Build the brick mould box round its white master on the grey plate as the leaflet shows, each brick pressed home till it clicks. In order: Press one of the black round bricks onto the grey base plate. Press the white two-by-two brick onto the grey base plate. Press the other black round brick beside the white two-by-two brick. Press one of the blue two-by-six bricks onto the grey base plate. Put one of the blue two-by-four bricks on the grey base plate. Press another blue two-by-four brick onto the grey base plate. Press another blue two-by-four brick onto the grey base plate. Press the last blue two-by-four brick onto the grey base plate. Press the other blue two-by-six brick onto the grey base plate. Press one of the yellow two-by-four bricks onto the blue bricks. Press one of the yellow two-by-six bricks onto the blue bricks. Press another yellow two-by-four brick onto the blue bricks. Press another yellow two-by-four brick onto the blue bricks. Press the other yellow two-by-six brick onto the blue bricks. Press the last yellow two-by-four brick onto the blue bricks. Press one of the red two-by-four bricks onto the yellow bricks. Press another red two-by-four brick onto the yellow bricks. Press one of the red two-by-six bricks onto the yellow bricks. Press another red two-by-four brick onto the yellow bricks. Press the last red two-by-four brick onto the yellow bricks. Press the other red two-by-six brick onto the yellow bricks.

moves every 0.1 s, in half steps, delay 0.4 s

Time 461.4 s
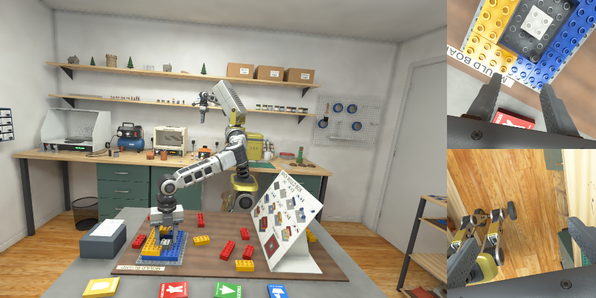C511 R464529666500600500499500600110e528495692 L468622411500600500589500545049e528542447

L612504496501448498500e573482522
L614500496502448501500
L612500496502450501500
L612502496501450498500
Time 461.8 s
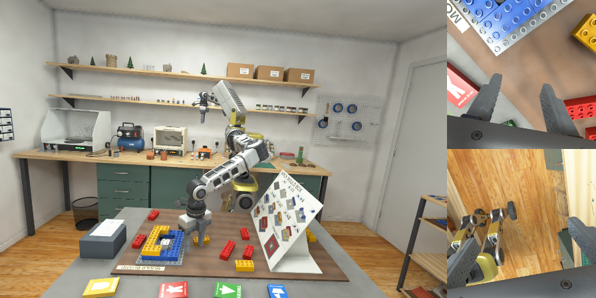C511 R464529666500600500499500600110e528495692 L493624410499600500565500576049e548538450

L602506495500450500500e550492527
L576512495500454500500e536500521
L547518497500462500500e517502511
L521514500501474498500
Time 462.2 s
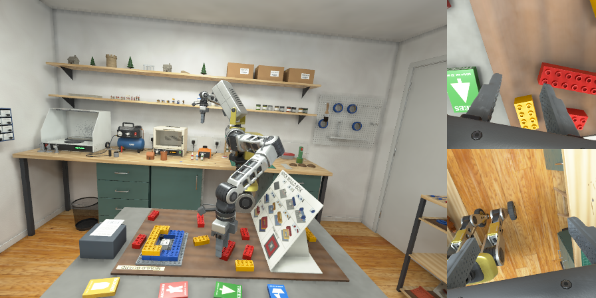C511 R464529666500600500499500600110e528495692 L519625409499600500530500595049e562533456

L506510500501486498500
hold
hold
L500500500500500500500
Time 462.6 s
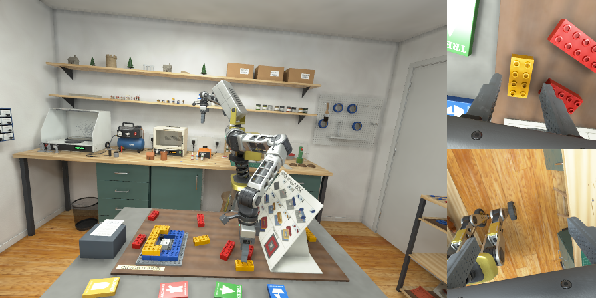C511 R464529666500600500499500600110e528495692 L533627408499600500498500600049e567534459

hold
L500502500
L500516500
L501530498
L499534498
L498532499
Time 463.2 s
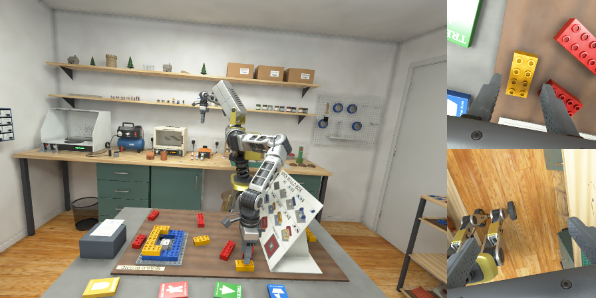C511 R464529666500600500499500600110e528495692 L534628408500600500493500600049e566534459

L498522499
L500512500
L502506501
hold
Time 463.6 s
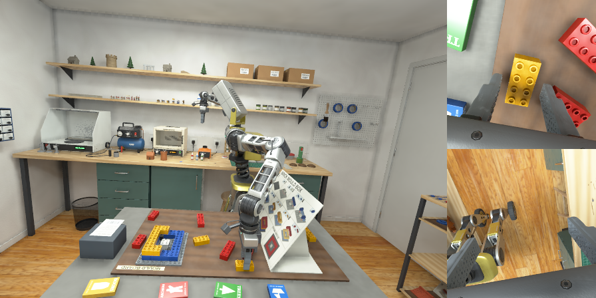C511 R464529666500600500499500600110e528495692 L534635408500600501494499600049e564537457

hold
L500500500498500499460
L500500500500500500460
L500500500500500500460
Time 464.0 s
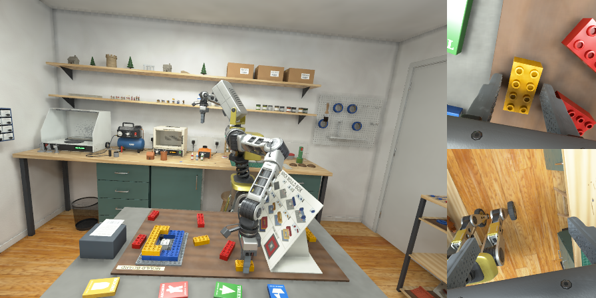C511 R464529666500600500499500600110e528495692 L534637408500600500494500600049e563538457

hold
hold
hold
L500478500
L498458501e517484511
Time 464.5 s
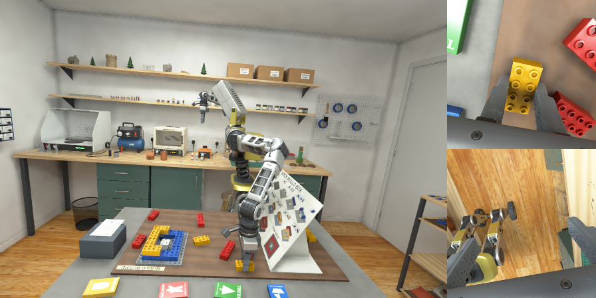C511 R464529666500600500499500600110e528495692 L534637408500600500494500600031e563538457

L487450509
L468450518
L437466531500502500500
L411484547
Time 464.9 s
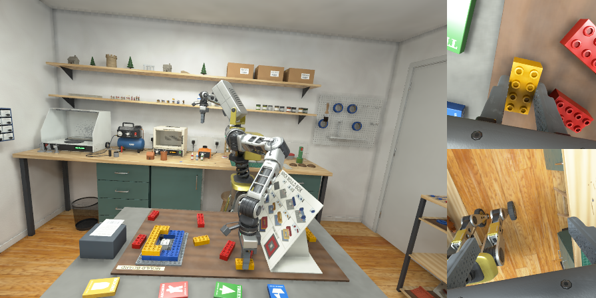C511 R464529666500600500499500600110e528496692 L533633408500600500494500600031e565536458

L396496555e466496482
L394500556e459508477
L392498556e454508478
L392494556e447516476
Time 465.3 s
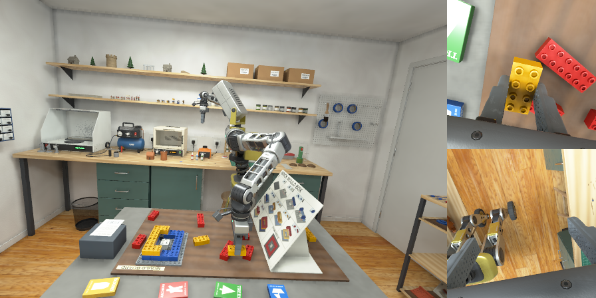C511 R464529666500600500499500600110e528496692 L520625415500600499495501600031e563530458

L391490558502502501500
L392486556
L396486557
L399488553
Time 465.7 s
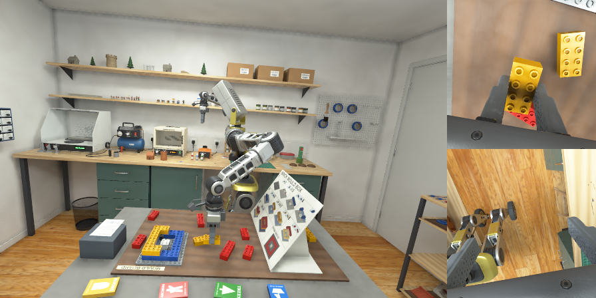C511 R464529666500600500499500600110e528496692 L497624428500600499495501600031e553532453

L416498544
L437508531499502502500
L465512519
L486512506
